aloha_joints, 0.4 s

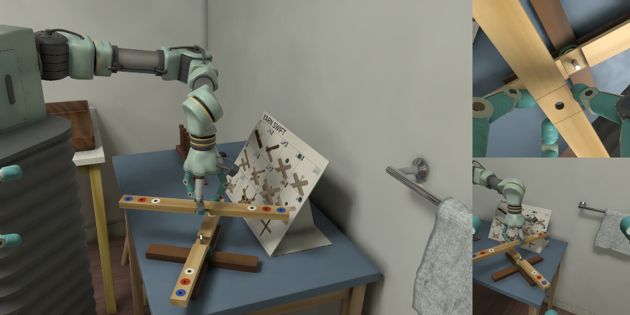R joints 14 29 27 134 -105 95 -118, 391 -200 1168, 43 90 -7, 82 -42 -39, 142, tips 0 -82 147, 71 41 147, -71 41 147. L joints 79 53 -90 113 -132 101 -42, 447 264 922, 1 0 -100, 32 -95 0, 36, tips 0 31 147, 19 -13 144, -20 -13 145. Torso joints 418. Base. Camera 929 -554 1477, -40 82 -42, 89 45 2
[1.374, 0.924, -1.578, 1.972, -2.298, 1.759, -0.730, 0.25, 0.000, 0.031, 0.147, 0.019, -0.013, 0.144, -0.020, -0.013, 0.145, 0.241, 0.515, 0.473, 2.338, -1.832, 1.665, -2.064, 1.00, 0.000, -0.082, 0.147, 0.071, 0.041, 0.147, -0.071, 0.041, 0.147, 0.418, 0.000, 0.000, 0.000]

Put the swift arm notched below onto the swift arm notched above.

[1.323, 0.896, -1.593, 1.932, -2.326, 1.702, -0.738, 0.14, 0.000, 0.015, 0.142, 0.014, -0.003, 0.141, -0.012, -0.001, 0.140, 0.240, 0.514, 0.474, 2.338, -1.831, 1.666, -2.064, 1.00, 0.000, -0.082, 0.147, 0.071, 0.041, 0.147, -0.071, 0.041, 0.147, 0.418, 0.000, 0.000, 0.000]
